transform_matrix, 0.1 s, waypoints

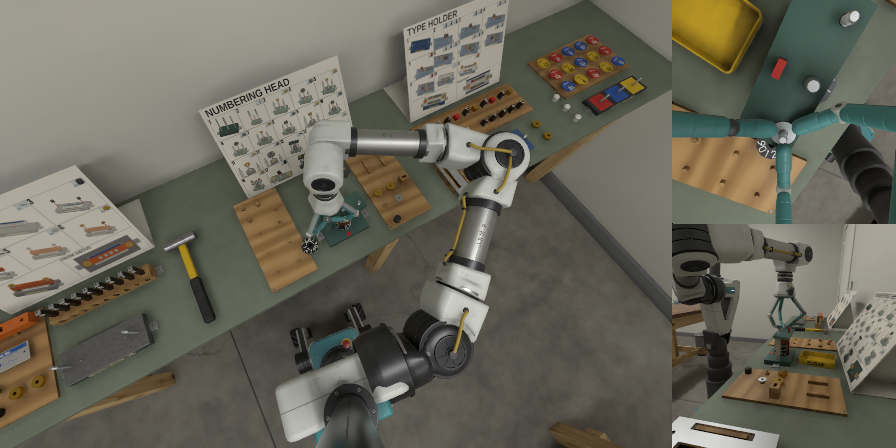R 436 -109 90, 0 0 -100, -100 -8 0, 17, tips 0 -14 166, 14 7 167, -13 7 167. Camera 144 -27 867, 34 -12 -93, -35 -94 0
matrix: 0.085 -0.996 0.002 0.436 -0.996 -0.085 0.001 -0.109 -0.001 -0.002 -1.000 0.090; gripper: 0.017; thumb: 0.000 -0.014 0.166; index: 0.014 0.007 0.167; middle: -0.013 0.007 0.167

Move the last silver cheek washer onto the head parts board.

matrix: 0.082 -0.997 0.001 0.436 -0.997 -0.082 -0.001 -0.110 0.001 -0.001 -1.000 0.113; gripper: 0.002; thumb: 0.000 -0.008 0.163; index: 0.005 0.003 0.163; middle: -0.005 0.003 0.163
